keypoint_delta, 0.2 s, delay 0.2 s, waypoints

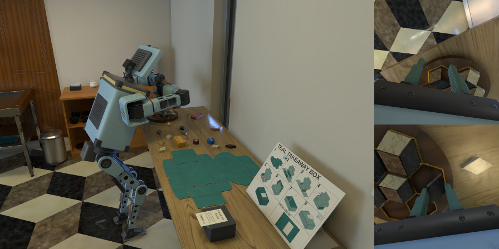R -190 817 2086, 0 100 0, 31 0 -95, 35. L -234 794 2323, -1 100 1, 93 1 -38, 52. Base. Camera 880, 0 40 92, 100 0 0

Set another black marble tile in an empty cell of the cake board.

R500500499503501492497501510 L499500500 B500500500
